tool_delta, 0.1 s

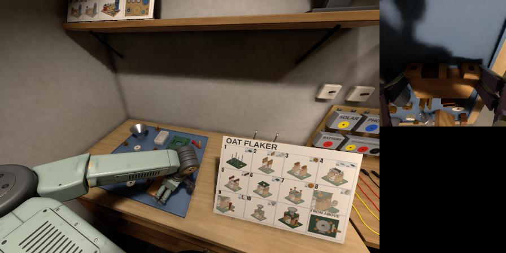R -102 530 314, -38 91 17, -41 0 -91, 112. Base. Camera 552, 0 56 83, 100 0 0

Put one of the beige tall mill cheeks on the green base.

R496498485500500500491
